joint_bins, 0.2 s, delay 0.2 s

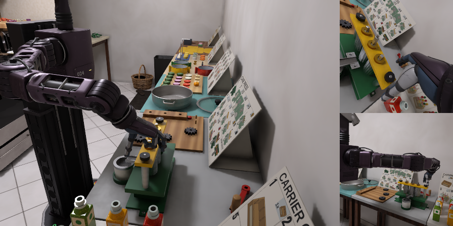R joints 90 56 -92 65 115 -59 -42, 590 -316 1029, 0 0 -100, 71 70 0, 81, tips 13 -10 103, 20 89 104, 6 89 105, -8 34 55, -18 32 50. Torso joints 705. Base. Camera 863 -798 1408, -35 83 -43, 92 39 2

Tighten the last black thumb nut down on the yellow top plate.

125 128 129 128 129 130 126 166 128 134 128 128 124 128 128 122 128 128 128 128 128 128 128 128 128 128 128
